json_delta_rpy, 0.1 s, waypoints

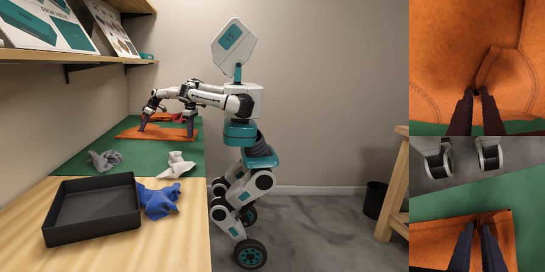R 335 32 21, 0 0 -100, 30 95 0, 14. L 669 -56 22, 45 0 -90, 0 100 0, 14. Base. Camera 172 1336 443, 6 -95 -31, -100 -7 2

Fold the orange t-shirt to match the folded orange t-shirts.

{"right": {"position": {"x": -1.4, "y": -3.3, "z": 1.0}, "rotation": {"roll": 0.0, "pitch": 0.0, "yaw": 0.9}, "grip": 0.23}, "left": {"position": {"x": 0.5, "y": -4.4, "z": 1.0}, "rotation": {"roll": -0.3, "pitch": 0.2, "yaw": -0.1}, "grip": 0.23}, "base": {"forward": 0.0, "left": -0.1, "turn_left": 0.0}}
